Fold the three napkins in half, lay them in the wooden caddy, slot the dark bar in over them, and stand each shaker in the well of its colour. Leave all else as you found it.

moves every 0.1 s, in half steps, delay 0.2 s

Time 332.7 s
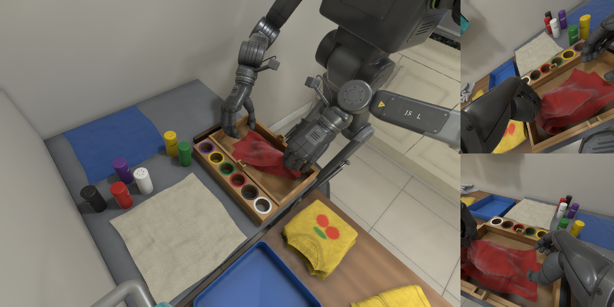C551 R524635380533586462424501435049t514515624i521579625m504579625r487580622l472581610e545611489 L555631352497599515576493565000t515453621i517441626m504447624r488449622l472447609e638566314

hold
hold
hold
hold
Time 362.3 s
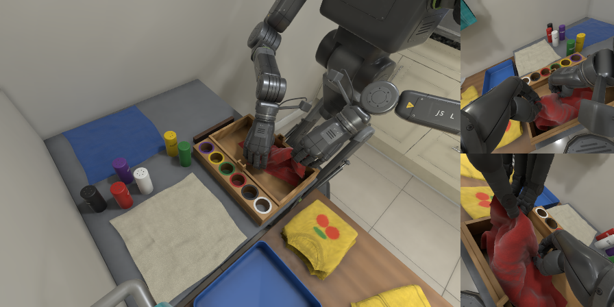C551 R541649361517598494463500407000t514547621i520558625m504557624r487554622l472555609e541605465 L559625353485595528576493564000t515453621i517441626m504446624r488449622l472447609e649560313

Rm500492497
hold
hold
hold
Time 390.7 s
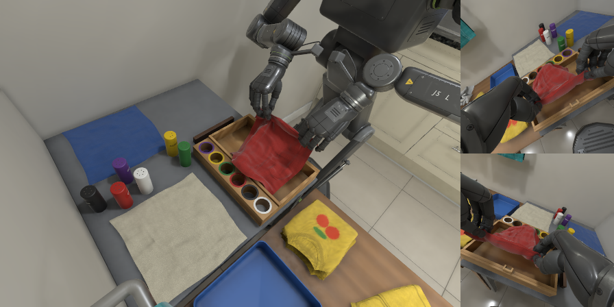C551 R541622386516594469424492435000t514550621i523557625m504558625r487552622l472554609e541609490 L564619361495598518580493559000t515453621i517441626m504446624r488449622l472447609e644561313

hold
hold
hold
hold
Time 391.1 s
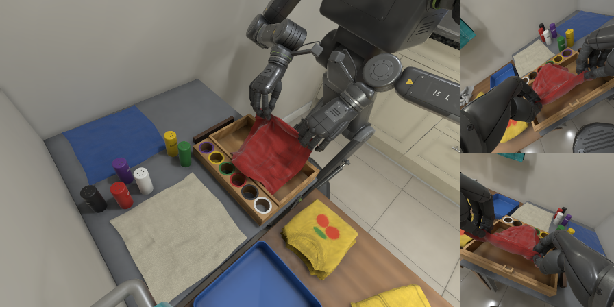C551 R541622386516594469424492435000t514550621i523557625m504558625r487552622l472554609e541609490 L564619361495598518580493559000t515453621i517441626m504446624r488449622l472447609e644561313

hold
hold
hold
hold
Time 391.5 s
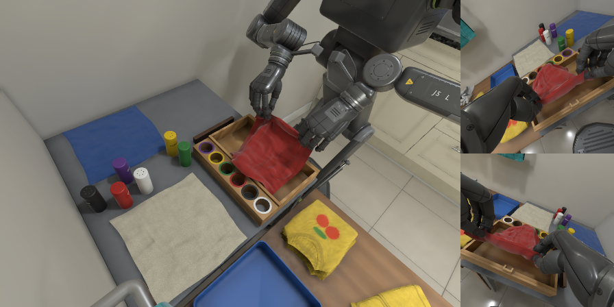C551 R541622386516594469424492435000t514550621i523557625m504558625r487552622l472554609e541609490 L564619361495598518580493559000t515453621i517441626m504446624r488449622l472447609e644561313

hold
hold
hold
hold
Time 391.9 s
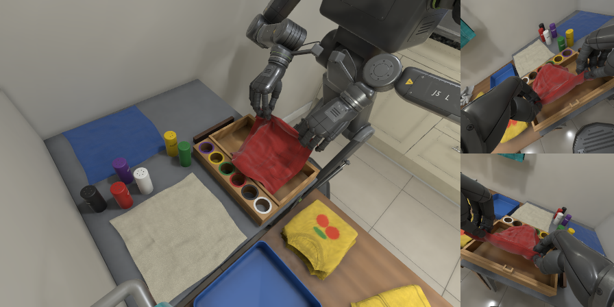C551 R541622386516594469424492435000t514550621i523557625m504558625r487552622l472554609e541609490 L564619361495598518580493559000t515453621i517441626m504446624r488449622l472447609e644561313

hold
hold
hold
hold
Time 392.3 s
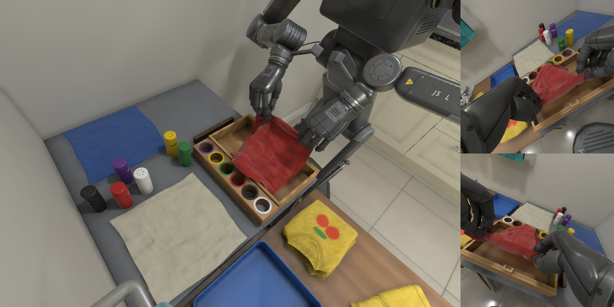C551 R541622386516594469424492435000t514550621i523557625m504558625r487552622l472554609e541609490 L564619361495598518580493559000t515453621i517441626m504446624r488449622l472447609e644561313

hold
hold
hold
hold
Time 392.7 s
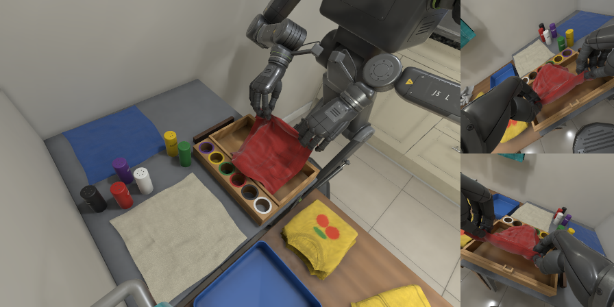C551 R541622386516594469424492435000t514550621i523557625m504558625r487552622l472554609e541609490 L564619361495598518580493559000t515453621i517441626m504446624r488449622l472447609e644561313

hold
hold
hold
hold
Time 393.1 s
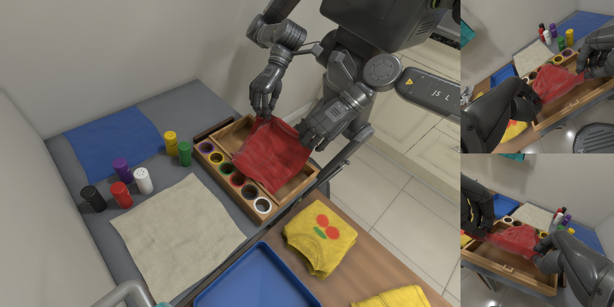C551 R541622386516594469424492435000t514550621i523557625m504558625r487552622l472554609e541609490 L564619361495598518580493559000t515453621i517441626m504446624r488449622l472447609e644561313

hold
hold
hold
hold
